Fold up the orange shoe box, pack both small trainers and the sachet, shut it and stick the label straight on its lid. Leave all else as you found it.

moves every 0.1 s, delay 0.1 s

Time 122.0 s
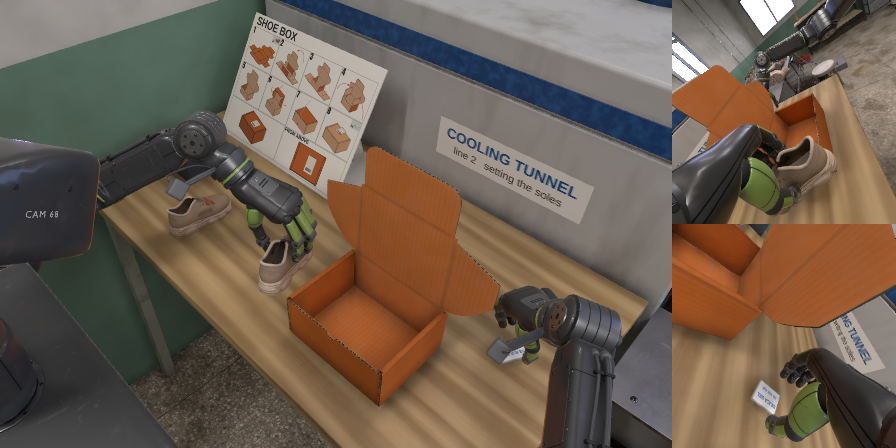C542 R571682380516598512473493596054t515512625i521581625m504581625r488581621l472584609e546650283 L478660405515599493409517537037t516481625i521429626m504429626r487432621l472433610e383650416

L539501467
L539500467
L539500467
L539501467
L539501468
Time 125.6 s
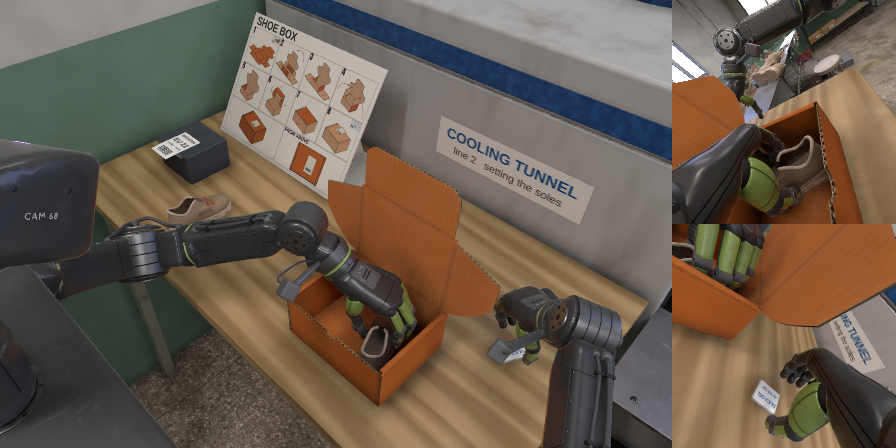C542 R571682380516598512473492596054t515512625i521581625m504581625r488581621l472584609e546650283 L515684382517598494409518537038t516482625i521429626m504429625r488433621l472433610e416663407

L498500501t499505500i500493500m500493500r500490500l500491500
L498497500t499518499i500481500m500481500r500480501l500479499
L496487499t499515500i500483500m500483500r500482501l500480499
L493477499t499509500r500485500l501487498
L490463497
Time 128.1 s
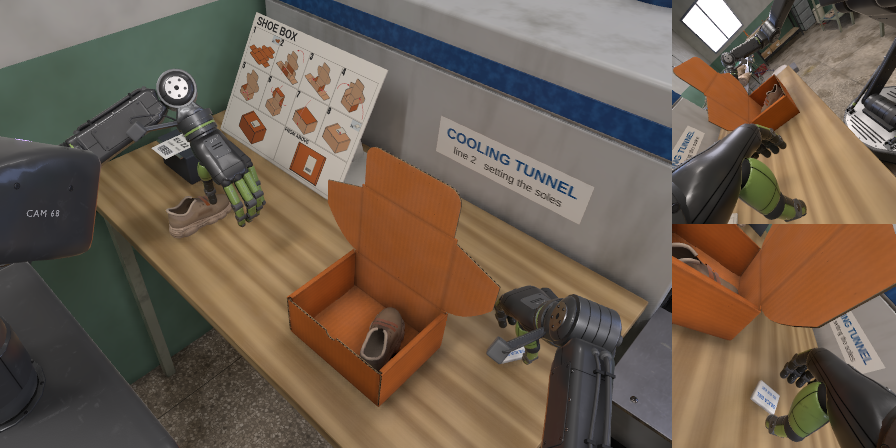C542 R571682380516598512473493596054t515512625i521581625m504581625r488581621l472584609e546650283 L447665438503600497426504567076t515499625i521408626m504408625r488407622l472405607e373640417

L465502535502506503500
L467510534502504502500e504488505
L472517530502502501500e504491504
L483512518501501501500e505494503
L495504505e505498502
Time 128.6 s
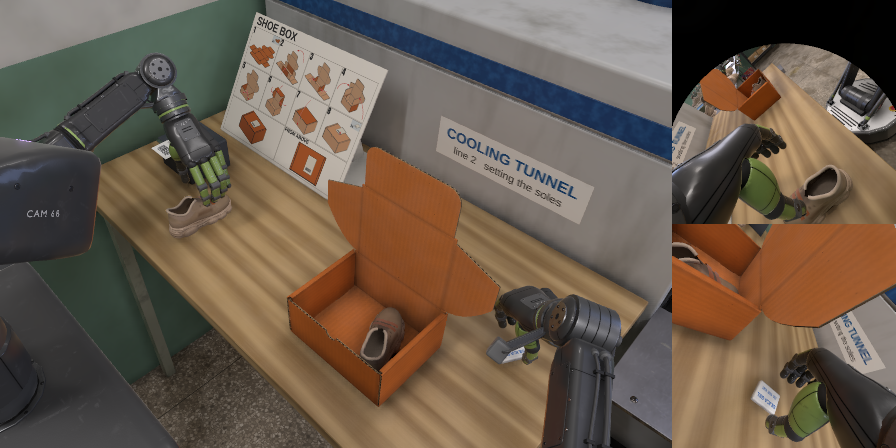C542 R571682380516598512473493596054t515512625i521581625m504581625r488581621l472584609e546650283 L428669457500600499433501575076t515499625i521408626m504408625r488407622l472406607e374635419

Le503500501
hold
hold
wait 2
L501498498
hold
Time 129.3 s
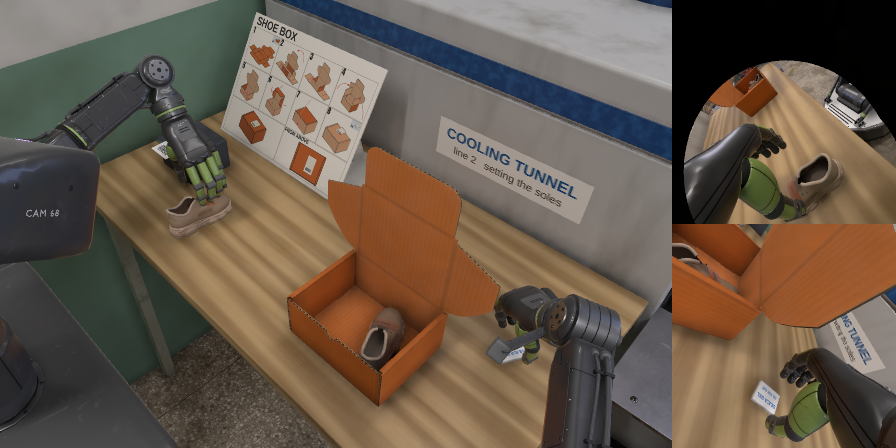C542 R570682380516598512473493596054t515512625i521581625m504581625r488581621l472584609e546650283 L425671460500600500434500575076t515499625i521408626m504408625r488407622l472406607e375635420

hold
hold
L498508501500496500500t500489500i500511500m500512500r500512500l501511502
L497518503500492500500
L497523503500493500500t500490500i500511500m500512500r500512500l500513501
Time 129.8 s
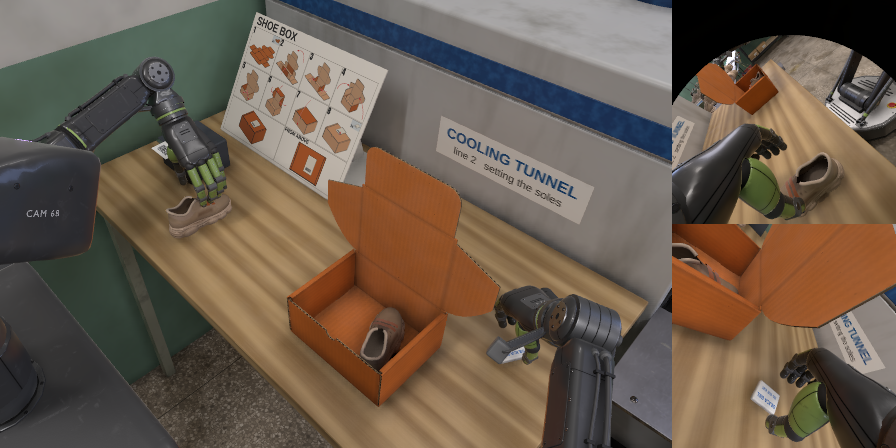C542 R571682380516598512473493596054t515512625i521581625m504581625r488581621l472584609e546650283 L425674461499600499431500573063t515493625i521414626m504414625r488414622l473413609e375635419

L498523501501496500500t500491500i500512500m500512500r500512500l500511500
L499524499t500491500i500512500m499512500r500512500l500511500
L500521499t500491500i500511500m499510500r500511500l500509500
L501513499t500490500m500505500r500505500l500504500
R500499499 Lt500495499i500502499m500501500l500504500
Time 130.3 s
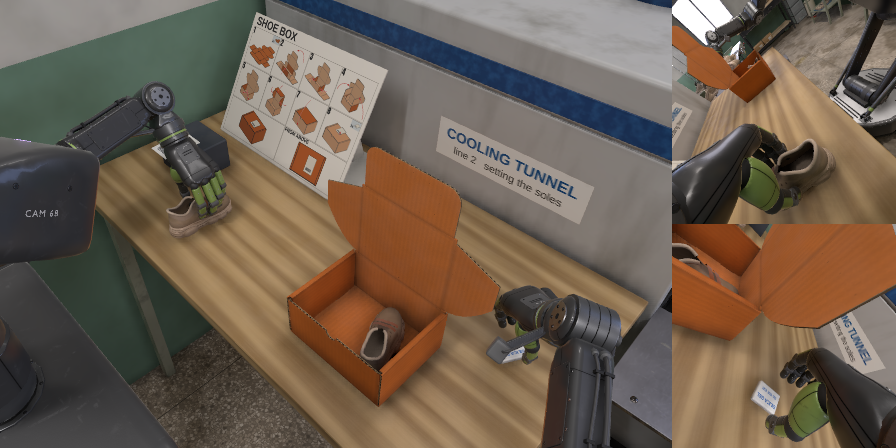C542 R570682380516598512473493596054t515512625i521581625m504581625r488581621l472584609e546650283 L425685462500600500427500569038t515483625i521430626m504430625r488431622l473430609e373640418

Lt501486497i500505498m500502499
Lt501479495i499509497m500504498r500502499
L499505499t501478495m500505498
hold
Lt501480496i500510498r500502500
Lm501506499
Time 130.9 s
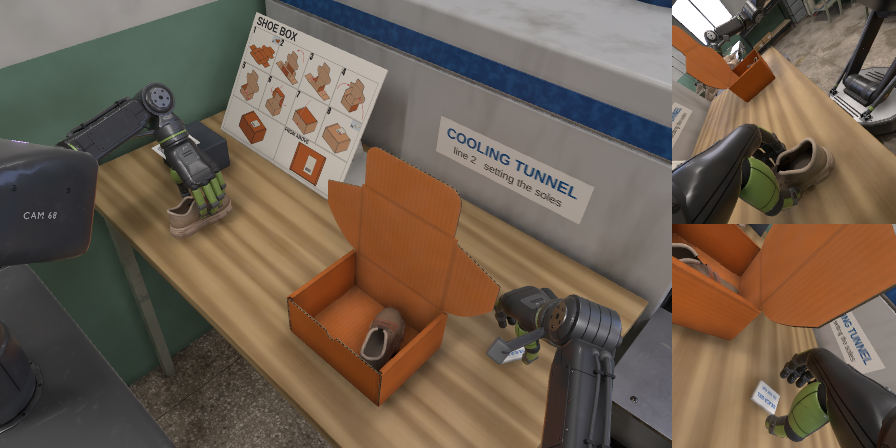C542 R571682380516598512473493596054t515512625i521581625m504581625r488581621l472584609e546650283 L425686462500600501427499569037t515482624i521430625m504429625r488431621l473432609e373640418

hold
L499503498
L500494498
L500482497
L503463495
L506450492
L515452483
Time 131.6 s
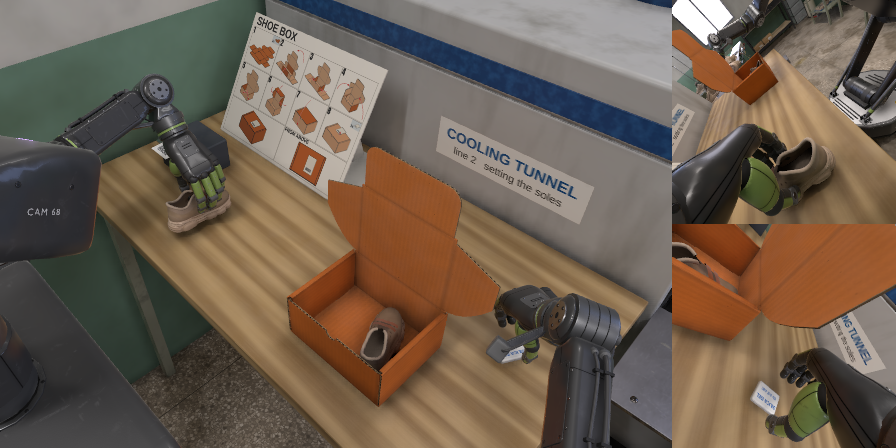C542 R571682381516598512473493596054t515512625i521581625m504581625r488581621l472584609e546650283 L425681462499600500427499569037t516482624i521430625m504429625r488431622l473432609e373638418

L524463474
L531474467499498500500
L534481463499496500500t499481496r500503499e500500500
L534489460500493500500e497501499
L534495457500490500500e497504498
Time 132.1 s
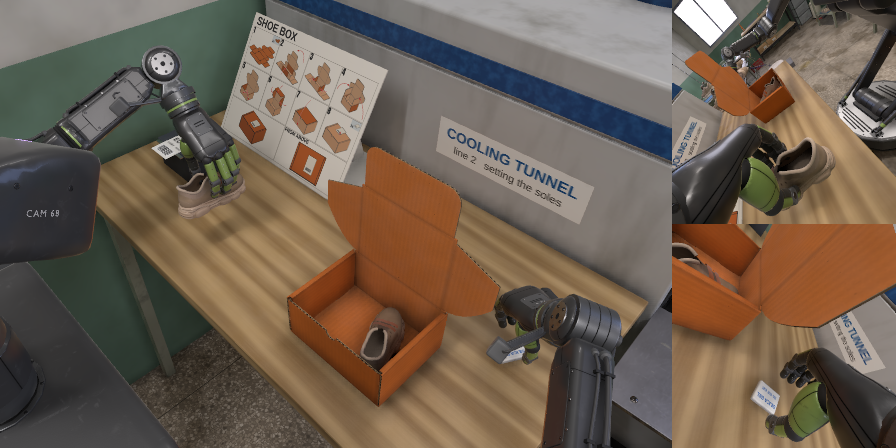C542 R571682380516598512473493596054t515512625i521581625m504581625r488581621l472584609e546650283 L439661448499600500425499567037t516482624i521430625m504429625r488431622l473432609e373635419

L534499455499488500500e498505498
L534499456499488499500e502506499
L534499457500488499500
L535499457500488499500
L535499457499489500500
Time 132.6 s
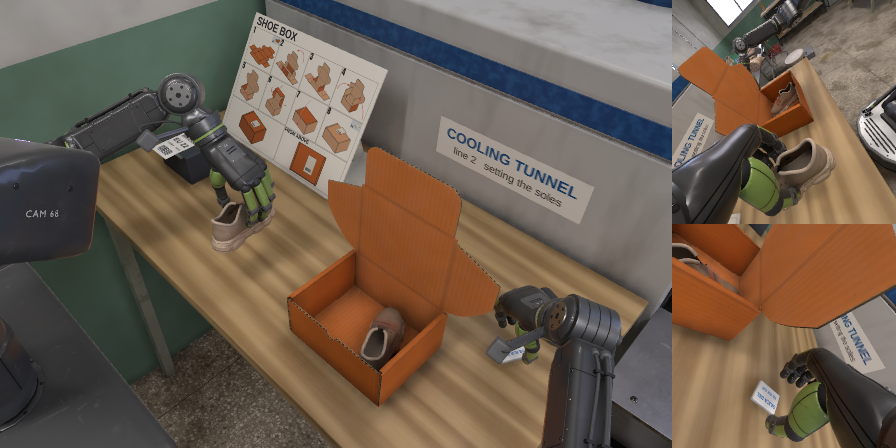C542 R570682380516598512473493596054t515512625i521581625m504581625r488581621l472584609e546650283 L457660426499600500413499550037t515482624i521430625m504429625r487431622l473432609e373638418

L536499458499490500500
L539500461500494499500
L542501465
L544502467
L544502468500500500500
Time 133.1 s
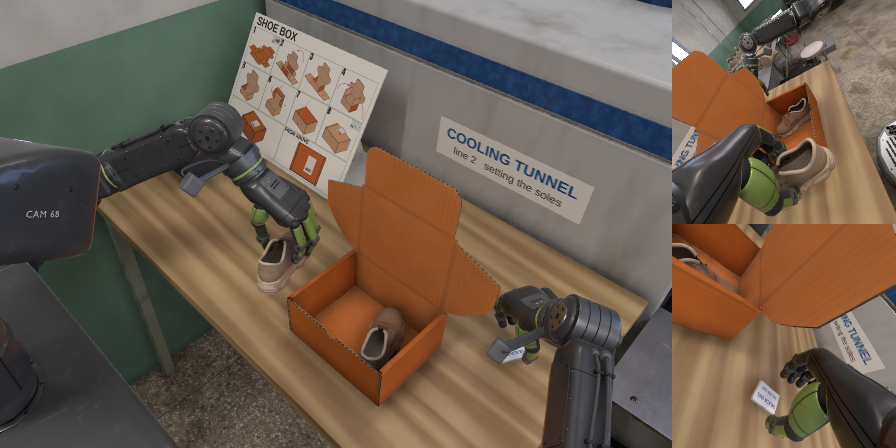C542 R571682380516598512473493596054t515512625i521581625m504581625r488581621l472584609e546650283 L478660405500600500407500538037t515482624i521430625m504429625r487431622l473432609e389643420

L543501468
L540501469
L524500480
L508499493
hold
